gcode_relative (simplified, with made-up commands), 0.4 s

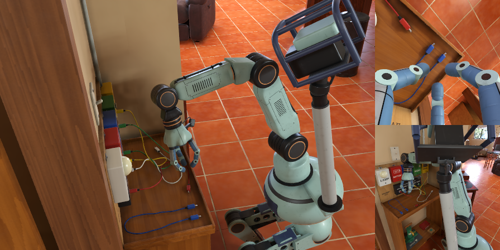R 429 134 175, -18 22 -96, -20 95 25, 26, tips 0 -21 147, 18 10 146, -18 10 147. Base. Camera 589 1074 966, -15 -82 -55, -98 21 -5

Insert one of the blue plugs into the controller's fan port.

G91 G1 X4.6 Y25.4 Z-89.3 A-3.0 B13.7 C9.8 S25.5
